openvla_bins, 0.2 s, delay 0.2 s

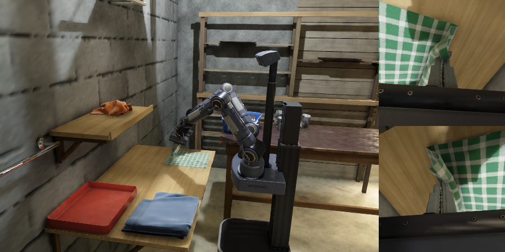R -76 117 2113, -43 88 21, 84 48 -25, 3. L -108 161 1951, -40 82 41, -92 -36 -18, 2. Base. Camera 770, 2 -96 -27

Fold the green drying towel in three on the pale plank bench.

139 134 127 136 124 130 13 139 134 128 122 128 136 12 128 128 128
